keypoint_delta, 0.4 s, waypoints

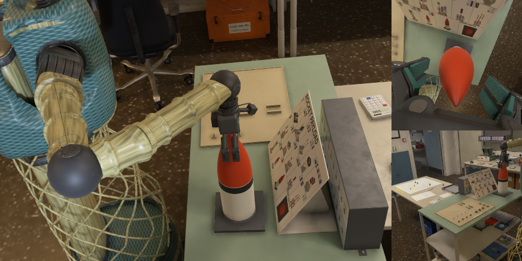R -26 1023 1047, 0 100 0, -6 0 -100, 111. Base. Camera 1349, -9 67 74, 99 13 0

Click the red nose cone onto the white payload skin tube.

R500422500499500505499500496 B500500500
